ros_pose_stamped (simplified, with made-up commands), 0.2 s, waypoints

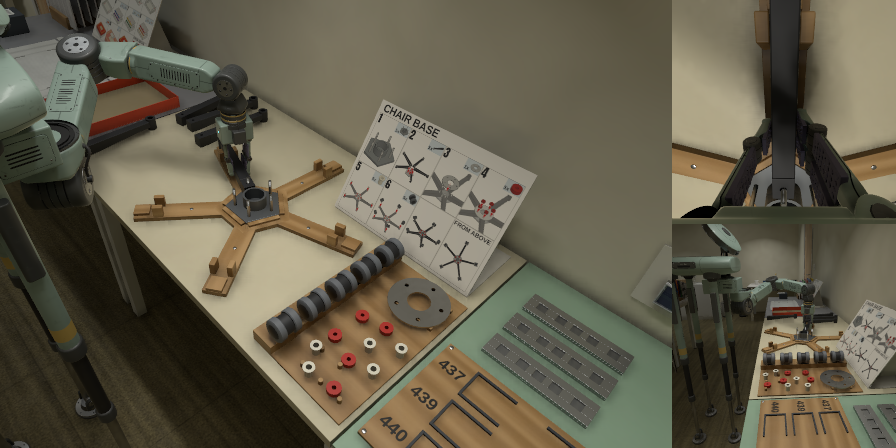R 656 -2 46, 0 0 -100, 95 -31 0, 27. Base. Camera 40 -957 828, 55 51 -66, 72 -70 6
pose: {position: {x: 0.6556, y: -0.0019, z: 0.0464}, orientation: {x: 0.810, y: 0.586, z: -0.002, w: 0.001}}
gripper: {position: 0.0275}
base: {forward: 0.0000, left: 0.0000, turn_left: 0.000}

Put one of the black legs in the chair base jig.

pose: {position: {x: 0.6556, y: -0.0019, z: 0.0472}, orientation: {x: 0.810, y: 0.586, z: -0.001, w: 0.002}}
gripper: {position: 0.0367}
base: {forward: 0.0000, left: 0.0001, turn_left: 0.000}
